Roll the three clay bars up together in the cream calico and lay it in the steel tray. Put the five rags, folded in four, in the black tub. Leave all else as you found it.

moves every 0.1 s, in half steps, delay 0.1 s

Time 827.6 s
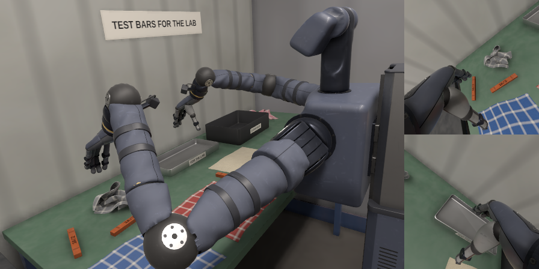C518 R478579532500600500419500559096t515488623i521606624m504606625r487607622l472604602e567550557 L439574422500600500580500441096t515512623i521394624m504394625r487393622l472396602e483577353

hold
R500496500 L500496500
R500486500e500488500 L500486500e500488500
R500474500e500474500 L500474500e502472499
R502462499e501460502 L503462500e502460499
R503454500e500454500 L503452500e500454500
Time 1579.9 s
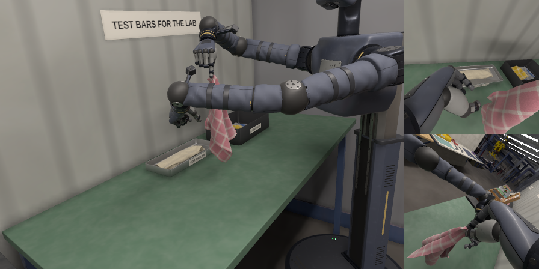C518 R507528514497598479484479403000t513539626i517551626m507545562r490543556l478542551e543510615 L487566505551567554577491437015t515474624i515432626m506457574r490459566l478461560e559541447

L500506530498512497500
L501502514
L501500504
hold
hold
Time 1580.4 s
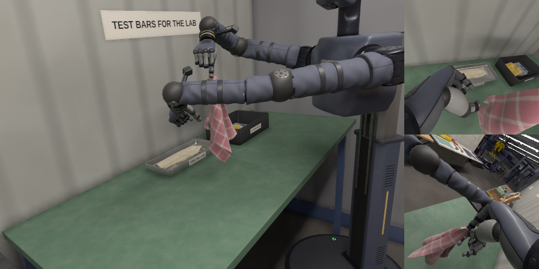C518 R507528514497598479484479403000t513539626i517551626m507545562r490543556l478542551e543510615 L488567511556567549573489432015t515474624i515432626m506457574r490459566l478461560e555535463

hold
hold
hold
L498498501
hold
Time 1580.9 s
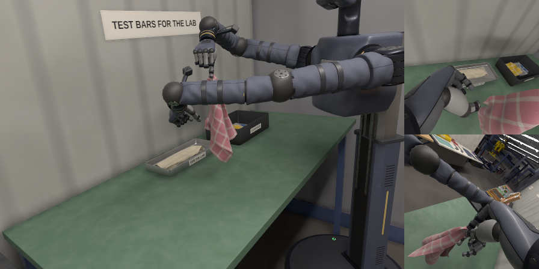C518 R507528514497598479484479403000t513539626i517551626m507545562r490543556l478542551e543510615 L487567511556567549573489432015t515474624i515432626m506457574r490459566l478461560e555535463

hold
hold
hold
hold
hold
hold
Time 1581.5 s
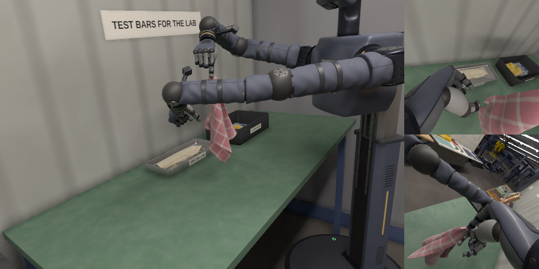C518 R507528514497598479484479403000t513539626i517551626m507545562r490543556l478542551e543510615 L487567511556567549573489432015t515474624i515432626m506457574r490459566l478461560e555534464

hold
hold
hold
hold
hold
hold
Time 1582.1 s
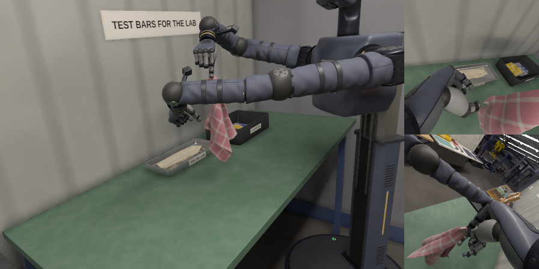C518 R507528514497598479484479403000t513539626i517551626m507545562r490543556l478542551e543510615 L487567511556567549573489432015t515474624i515432626m506457574r490459566l478461560e555534464

L506506508500504500500t500498500i500502500
L512510516499508498500t501494499i501506499m500500499r500500499l501500499
L517514522498510497500t500498500i500502500m500499500r500501500l501500500
L518516524496508498500
L520518523497508500500r500500501e502520479
L518516517499506498500e501512482
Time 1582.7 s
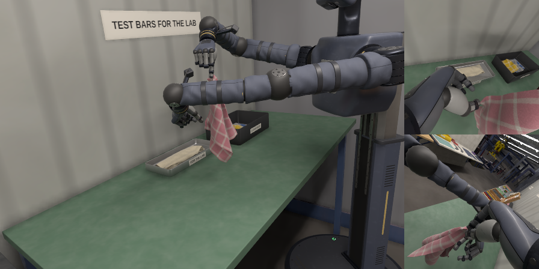C518 R507528514497598479484479404000t513539626i517551626m507545562r490543556l478542551e543510615 L491570515560567545568487428010t515471624i516435626m506456574r490460566l479461559e555536467

L515516514e500512477
L514516512m500501500
L514514509
L516514505
L514510502
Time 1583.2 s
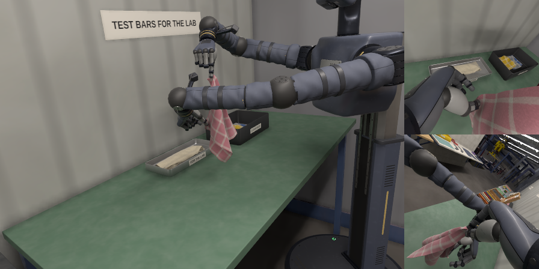C518 R507528514497598479484479404000t513539626i517551626m507545562r490543556l478542551e543510615 L495574519562566542566486426011t515472624i516435626m507457574r490460566l479461560e556540459

L511508502
hold
hold
hold
hold
